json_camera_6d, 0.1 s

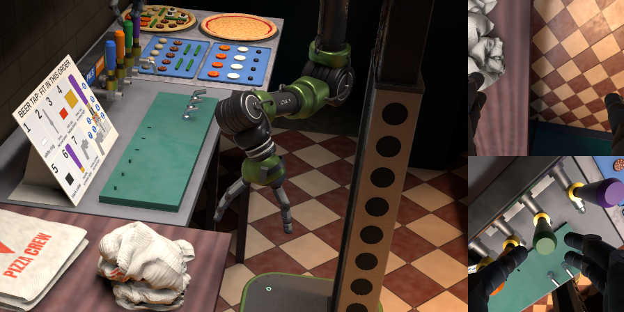R -340 -448 2190, -2 84 54, 67 -39 63, 40, tips 0 -29 145, 12 28 147, -12 28 147. L 41 134 1437, -18 92 35, 98 20 -4, 126, tips 0 75 145, 12 -74 147, -12 -74 147. Base. Camera 994, 6 -87 -50
{"right": {"position": [-0.340, -0.448, 2.190], "rotation": [-0.745, -0.373, 0.554, 0.667, -0.395, 0.632], "gripper": 0.040, "thumb": [0.000, -0.029, 0.145], "index": [0.012, 0.028, 0.147], "middle": [-0.012, 0.028, 0.147]}, "left": {"position": [0.041, 0.134, 1.437], "rotation": [0.103, -0.336, 0.936, 0.979, 0.201, -0.036], "gripper": 0.126, "thumb": [0.000, 0.075, 0.145], "index": [0.012, -0.074, 0.147], "middle": [-0.012, -0.074, 0.147]}, "base": [0.000, 0.000, 0.000]}

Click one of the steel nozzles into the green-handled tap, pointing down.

{"right": {"position": [-0.327, -0.455, 2.185], "rotation": [-0.768, -0.353, 0.535, 0.641, -0.411, 0.649], "gripper": 0.040, "thumb": [0.000, -0.029, 0.145], "index": [0.012, 0.027, 0.147], "middle": [-0.012, 0.027, 0.147]}, "left": {"position": [0.041, 0.133, 1.437], "rotation": [0.103, -0.336, 0.936, 0.979, 0.200, -0.036], "gripper": 0.126, "thumb": [0.000, 0.075, 0.145], "index": [0.012, -0.074, 0.147], "middle": [-0.012, -0.074, 0.147]}, "base": [0.000, 0.000, 0.000]}
